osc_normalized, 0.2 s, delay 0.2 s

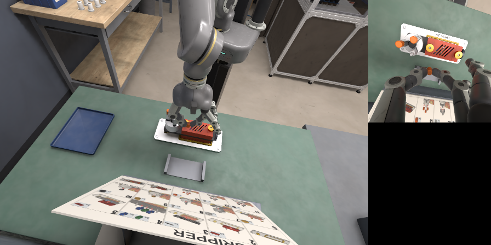R 473 114 158, 0 3 -100, -48 88 2, 8, tips 0 -17 175, 30 94 176, 0 15 178, -30 99 175. Base. Camera 817 231 641, -56 -22 -80, -47 88 9

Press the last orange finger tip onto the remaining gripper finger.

[-0.022, -0.100, 0.035, -0.001, 0.006, 0.019, 1.00, 0.000, 0.000, 0.000, 0.000, 0.000, 0.000, 0.000, 0.000, 0.000, 0.000, 0.000, 0.000, 0.000, 0.000, 0.000]
